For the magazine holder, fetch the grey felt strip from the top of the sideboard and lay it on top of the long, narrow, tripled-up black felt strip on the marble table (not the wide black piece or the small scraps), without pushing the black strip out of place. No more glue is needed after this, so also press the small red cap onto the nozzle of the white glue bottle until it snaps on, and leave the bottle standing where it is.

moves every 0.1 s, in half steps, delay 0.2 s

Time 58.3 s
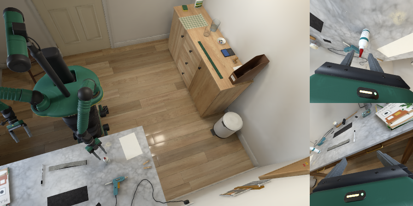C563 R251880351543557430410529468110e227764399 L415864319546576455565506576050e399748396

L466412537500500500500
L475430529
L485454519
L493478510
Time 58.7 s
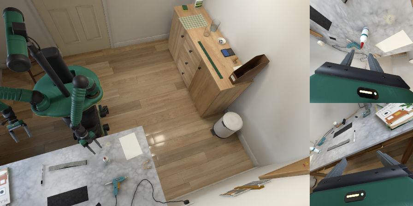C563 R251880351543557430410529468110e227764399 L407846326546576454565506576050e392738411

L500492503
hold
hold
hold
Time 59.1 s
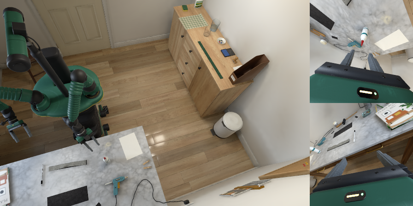C563 R251880351543557430410529468110e228764399 L406842327546576455565506576050e391737414

hold
hold
hold
hold
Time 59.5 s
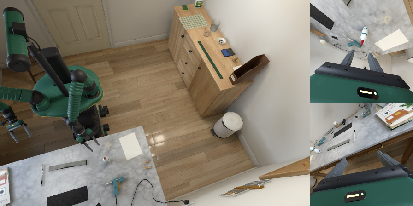C563 R251880351543557430410529468110e228764399 L406842327546576455565506576050e391737413

hold
hold
hold
hold
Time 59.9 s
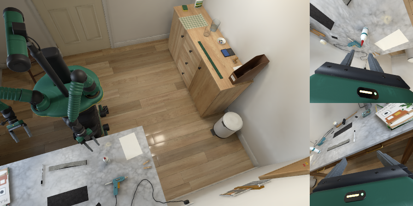C563 R251880351543557430410529468110e228764399 L406842327546576455565506576050e391737413

done
